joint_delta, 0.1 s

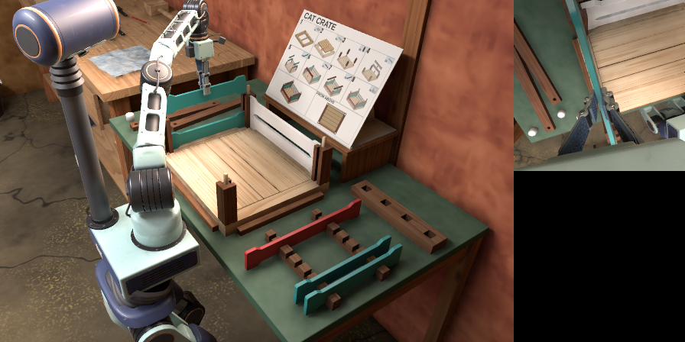R joints 113 -64 101 31 62 110 34, 442 474 253, 0 -11 -99, -1 -99 11, 10. Torso joints 363. Base. Camera -269 -923 1001, 45 67 -58, 83 -56 0

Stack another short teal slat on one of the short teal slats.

R509495503481502506509490 B500500500
